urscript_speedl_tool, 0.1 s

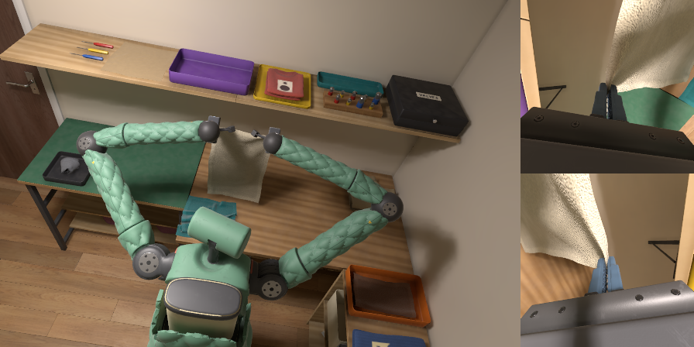R 206 1031 1179, 8 59 80, 6 -81 59, 4. L -55 1029 1205, 8 59 80, -6 81 -59, 4. Base. Camera 1547, 11 73 68, 99 -15 0

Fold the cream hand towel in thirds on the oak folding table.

speedl(in_tool([-0.154, -0.012, -0.011, 0.00, 0.00, 0.00]), a=5) # right
rq_move(252) # right
speedl(in_tool([0.148, -0.001, -0.018, 0.00, 0.00, 0.00]), a=5) # left
rq_move(248) # left
set_base([0.000, 0.000, 0.00])
